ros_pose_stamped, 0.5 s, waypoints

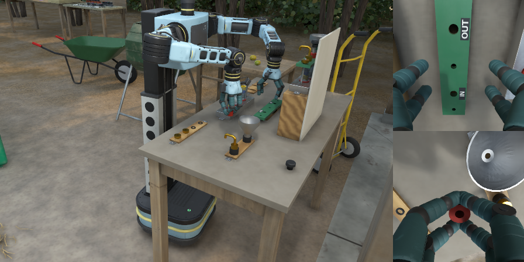R 377 -268 976, 1 -1 -100, 82 -58 2, 0, tips 19 -2 130, 19 5 130, -19 5 130, -19 -2 130. L 462 96 947, -2 0 -100, -99 15 1, 72, tips 19 44 131, 19 -44 131, -19 -44 131, -19 44 131. Base. Camera 717 -1401 1481, -35 82 -46, 91 41 3
right_pose: {position: {x: 0.3772, y: -0.2683, z: 0.9757}, orientation: {x: 0.889, y: 0.459, z: 0.005, w: 0.007}}
right_gripper: {position: 0.0000}
right_thumb: {thumb_x: 0.0187, thumb_y: -0.0019, thumb_z: 0.1302}
right_index: {index_x: 0.0186, index_y: 0.0047, index_z: 0.1298}
right_middle: {middle_x: -0.0186, middle_y: 0.0048, middle_z: 0.1296}
right_ring: {ring_x: -0.0186, ring_y: -0.0018, ring_z: 0.1298}
left_pose: {position: {x: 0.4620, y: 0.0958, z: 0.9466}, orientation: {x: 0.653, y: -0.757, z: -0.004, w: 0.007}}
left_gripper: {position: 0.0715}
left_thumb: {thumb_x: 0.0189, thumb_y: 0.0441, thumb_z: 0.1315}
left_index: {index_x: 0.0186, index_y: -0.0437, index_z: 0.1312}
left_middle: {middle_x: -0.0186, middle_y: -0.0435, middle_z: 0.1309}
left_ring: {ring_x: -0.0186, ring_y: 0.0438, ring_z: 0.1313}
base: {forward: 0.0000, left: 0.0000, turn_left: 0.000}

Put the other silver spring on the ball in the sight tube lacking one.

right_pose: {position: {x: 0.3629, y: -0.2411, z: 0.9760}, orientation: {x: 0.874, y: 0.487, z: 0.004, w: 0.000}}
right_gripper: {position: 0.0004}
right_thumb: {thumb_x: 0.0184, thumb_y: 0.0052, thumb_z: 0.1264}
right_index: {index_x: 0.0186, index_y: -0.0060, index_z: 0.1244}
right_middle: {middle_x: -0.0186, middle_y: -0.0051, middle_z: 0.1248}
right_ring: {ring_x: -0.0186, ring_y: 0.0084, ring_z: 0.1241}
left_pose: {position: {x: 0.4746, y: 0.1125, z: 0.9338}, orientation: {x: 0.652, y: -0.758, z: -0.004, w: 0.003}}
left_gripper: {position: 0.0721}
left_thumb: {thumb_x: 0.0189, thumb_y: 0.0443, thumb_z: 0.1315}
left_index: {index_x: 0.0186, index_y: -0.0445, index_z: 0.1310}
left_middle: {middle_x: -0.0186, middle_y: -0.0439, middle_z: 0.1309}
left_ring: {ring_x: -0.0186, ring_y: 0.0437, ring_z: 0.1311}
